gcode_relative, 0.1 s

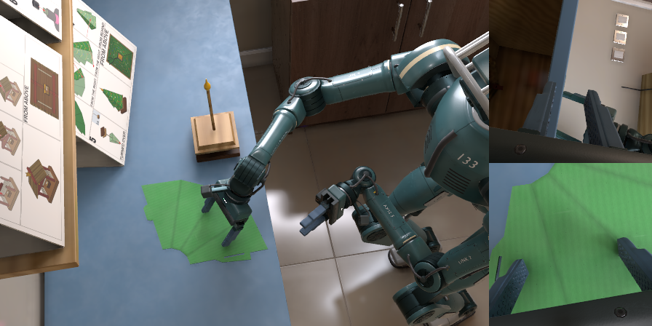R 663 -129 17, 51 8 -86, 15 -99 0, 100. L 452 -45 3, 94 34 2, -1 -3 100, 33. Base. Camera 788 612 1572, -14 -49 -86, -93 36 -5

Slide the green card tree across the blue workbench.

T1 G91 G1 X-7.2 Y7.7 Z-0.3 A0.0 B-0.2 C-0.9 S100.0
